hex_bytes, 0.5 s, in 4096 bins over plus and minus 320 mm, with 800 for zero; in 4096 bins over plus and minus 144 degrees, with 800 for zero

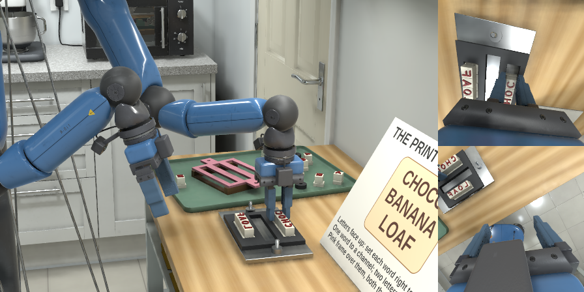R -99 512 1263, 34 94 -4, -12 0 -99, 94. L 129 622 1457, 1 100 0, 97 -1 22, 24. Base. Camera 661, 0 31 95, 100 0 0

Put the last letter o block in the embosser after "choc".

8008008008008008000007FF8017D2800800800B42800800800
